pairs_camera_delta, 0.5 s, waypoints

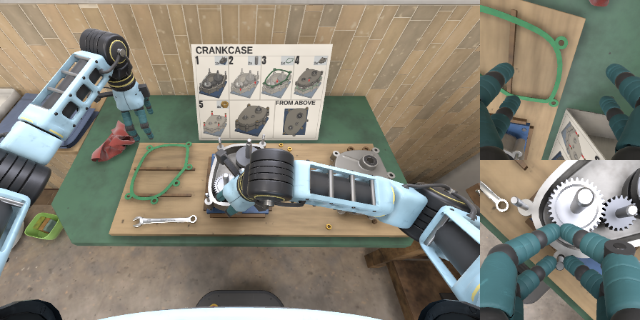R -16 85 530, -28 28 92, 71 -58 40, 0, tips 19 -6 131, 19 7 130, -19 11 131, -19 -11 131. L -281 -107 641, 0 57 82, -23 -80 55, 85, tips 18 51 131, 19 -51 131, -19 -50 131, -19 51 131. Base. Head 0 55. Camera 606, 0 -57 -82

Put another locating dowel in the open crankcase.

R: position x=+1 y=+1 z=+5 thumb thumb_x=+0 thumb_y=+1 thumb_z=-1 index index_x=+0 index_y=-3 index_z=-1 middle middle_x=+0 middle_y=-4 middle_z=-2 ring ring_x=+0 ring_y=+4 ring_z=-2 | L: position x=+0 y=+0 z=+0 grip=-1 thumb thumb_x=+0 thumb_y=-1 thumb_z=+0 index index_x=+0 index_y=+1 index_z=+0 middle middle_x=+0 middle_y=+0 middle_z=+0 ring ring_x=+0 ring_y=+0 ring_z=+0 | base forward=+0 left=+0 turn_left=+0.0 | head pan=+0.1 tilt=+0.0
